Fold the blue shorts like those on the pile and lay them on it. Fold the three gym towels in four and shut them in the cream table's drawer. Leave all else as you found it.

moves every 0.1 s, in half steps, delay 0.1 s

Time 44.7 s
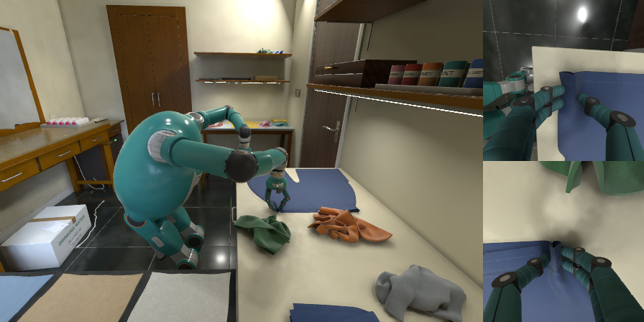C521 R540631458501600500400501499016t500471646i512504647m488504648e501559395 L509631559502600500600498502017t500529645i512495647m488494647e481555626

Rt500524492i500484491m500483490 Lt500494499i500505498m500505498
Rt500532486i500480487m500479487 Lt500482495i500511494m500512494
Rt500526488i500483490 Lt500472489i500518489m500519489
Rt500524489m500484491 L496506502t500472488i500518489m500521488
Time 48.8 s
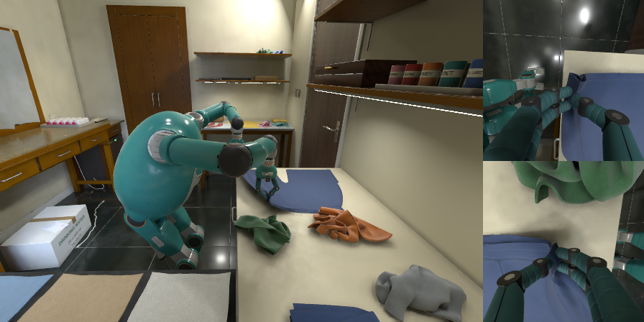C521 R528618458500600500400500499000t500481643i512496644m488495644e496552390 L497618559500600500600500502000t500518643i512505644m488505644e475550630

hold
hold
hold
R500500500
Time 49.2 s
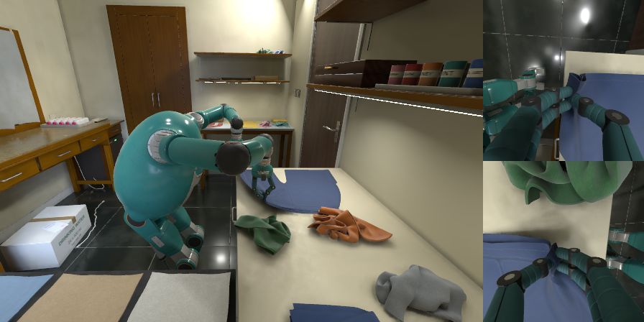C521 R524617458500600500400500499000t500481643i512496644m488495644e495551389 L497618559500600500600500502000t500518643i512505644m488505644e475553630

hold
B499500500
B493500500
B480500500
B464499500
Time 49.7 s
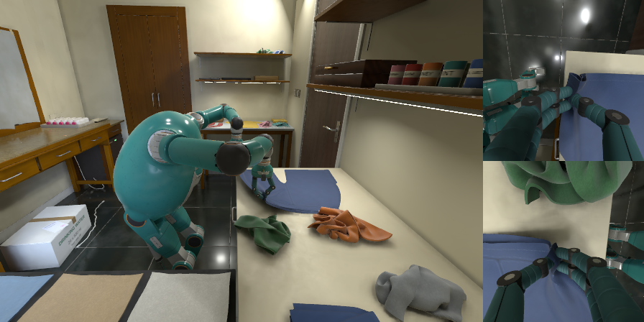C521 R524617458500600500400500499000t500481643i512496644m488495644e494551389 L497618559500600500600500502000t500518643i512505644m488505644e474553630

B452499500
B445499500
B444499499
B448499499
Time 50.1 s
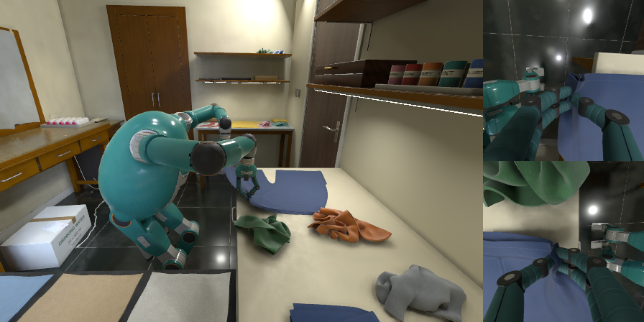C521 R504617457500600500400500499000t500481643i512496644m488495644e475551389 L477618558500600500600500502000t500518643i512505644m488505644e455553630

B457500500
B470500500
B486500500
hold
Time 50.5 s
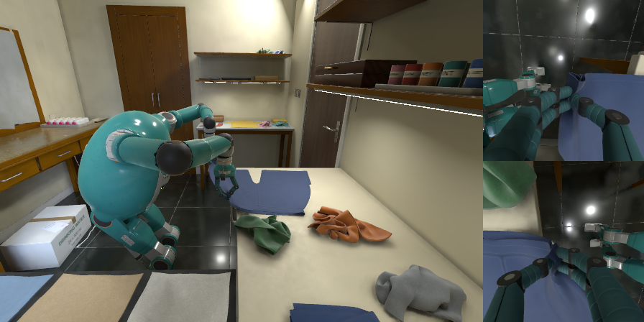C521 R484616457500600500400500499000t500481643i512496644m488495644e456551389 L457618558501600500600499502000t500518643i512505644m488505644e436553630

hold
hold
hold
Rm500483490
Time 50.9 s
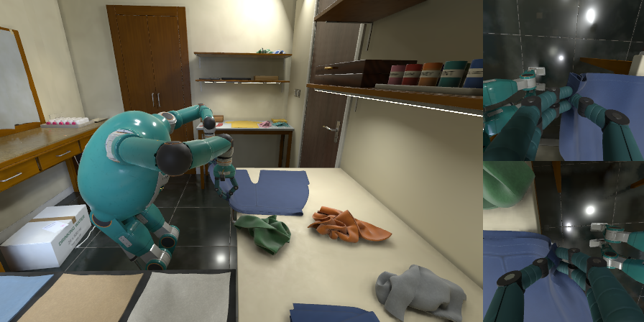C521 R485617457500600500400500499000t500482643i512496644m488495644e455551389 L458618558500600500600500502000t500518643i512505644m488505644e435553630

hold
hold
hold
R500498500i500483490 L502496500
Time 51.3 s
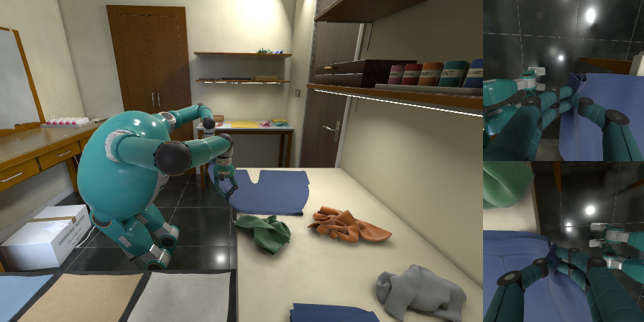C521 R484617457500600500400500499000t500481643i512496644m488495644e455551389 L457618558500600500600500502000t500518643i512505644m488505644e435553630

R504496498 L516482500
R510492499 L530468499
R510492499t500524489 L536462500
R510492499 L538460500
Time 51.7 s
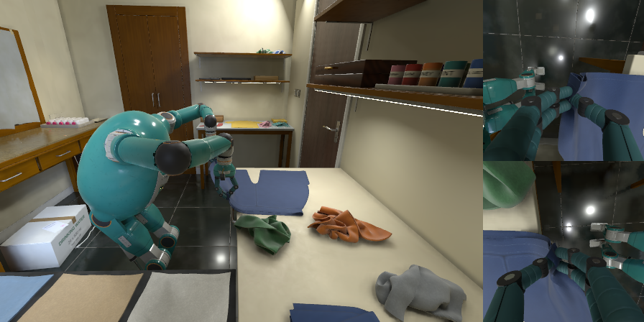C521 R485616457500600500400500499000t500481643i512496644m488495644e455551389 L461614558500600500600500502000t500518643i512505644m488505644e436552629

R510490499 L538458500
R510490499 L536460500
R512490497 L536460500
R512492497 L538460500
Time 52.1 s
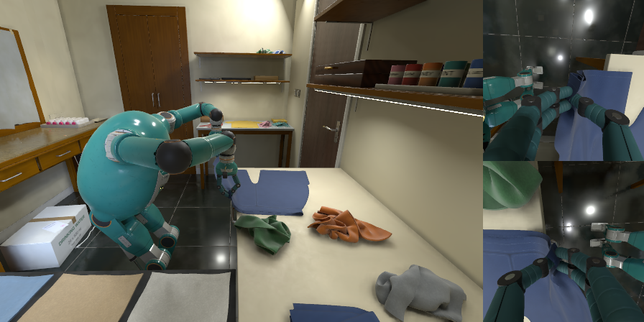C521 R488614457500600500400500499000t500482643i512496644m488495644e455550389 L469605558500600500600500502000t500517643i512505644m488505644e439550627

R510492499 L538460498
R510492499 L538460498
R510490499 L540466500
R510490499 L540472498
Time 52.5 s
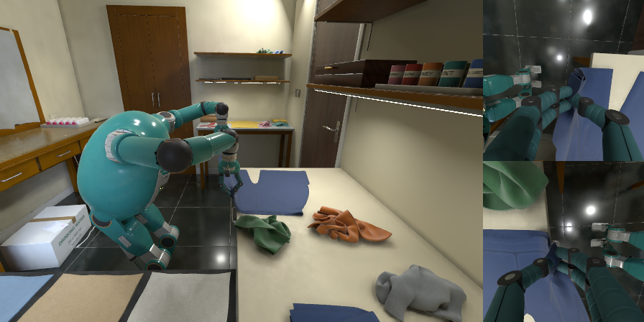C521 R490612457500600500400500499000t500482643i512496644m488495644e456549390 L477596558500600500600500502000t500517643i512505644m488505644e443548624

R510492497 L542476498
R510492497 L542476498
R510490497 L542476498e522490478
R510490497 L544474499
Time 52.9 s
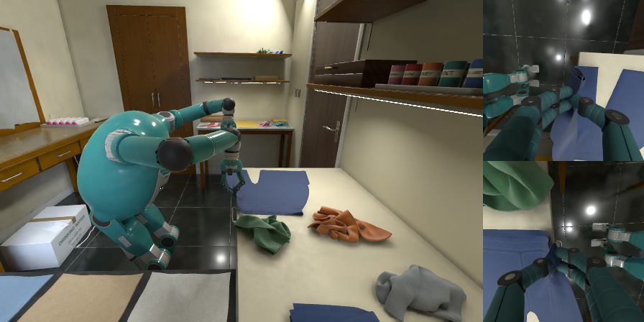C521 R492610456500600500400500499000t500482643i512496644m488495644e456549390 L486591557500600500600500502000t500517643i512505644m488505644e448548620

R510492497 L544474499
R510492499 L540476498
R506494499 L524486498
hold
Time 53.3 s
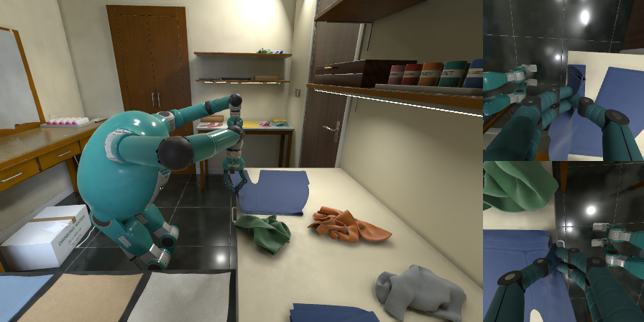C521 R495608456500600500400500499000t500482643i512496644m488495644e457548391 L495585557500600500600500502000t500517643i512505644m488505644e452546615

hold
R500500500
hold
hold
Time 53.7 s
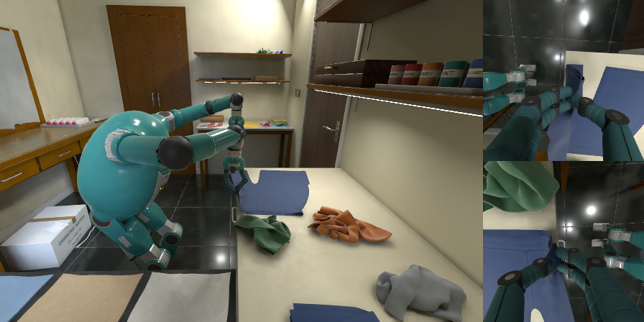C521 R495608456500600500400500499000t500482643i512496644m488495644e457548391 L496584557500600500600500502000t500517643i512505644m488505644e453546615

L500498500 B503500500
B512500500
B525501500
B539501500
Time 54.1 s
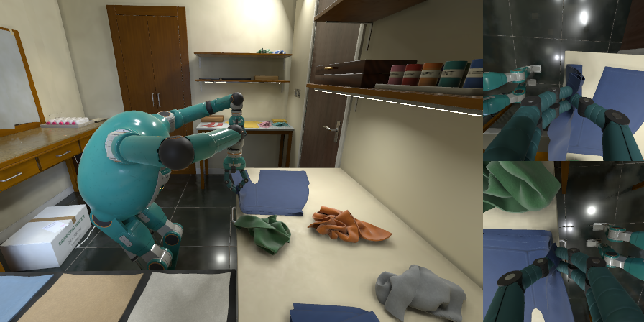C521 R495608456500600500400500499000t500482643i512496644m488495644e459548391 L497584557500600500600500502000t500517643i512505644m488505644e455546615

B551501501
L506504501 B557501501
B559501501
B556501500
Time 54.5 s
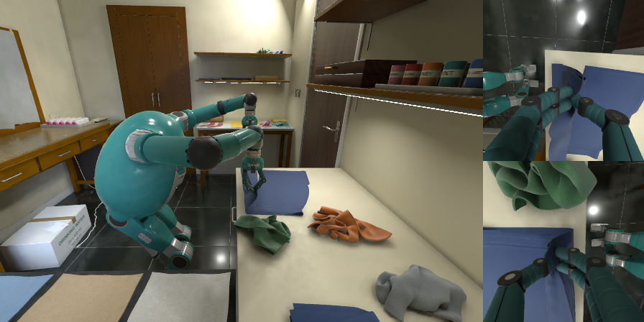C521 R517608456500600500400500499000t500482643i512496644m488495644e479548392 L518584557500600500600500502000t500517643i512505644m488505644e475546615

B550501500
B540501500
B527500501
B512500500
